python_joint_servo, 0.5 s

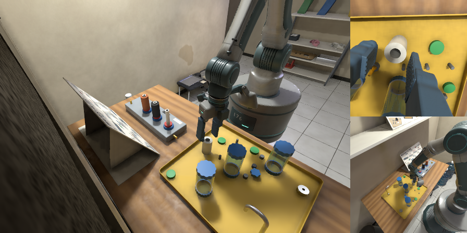R joints -7 21 123 0 35 -68, 466 51 100, 0 0 -100, -97 26 0, 47. Torso joints 142. Base. Camera 857 328 569, -47 -61 -64, -77 63 -4
arm.servo_j([-0.118, 0.375, 2.144, -0.008, 0.617, -1.185])
arm.gripper.move(0.047)
torso.move(0.142)
base.move(0.000, 0.000, 0.000)

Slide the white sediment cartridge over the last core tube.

arm.servo_j([-0.118, 0.455, 2.152, -0.009, 0.530, -1.183])
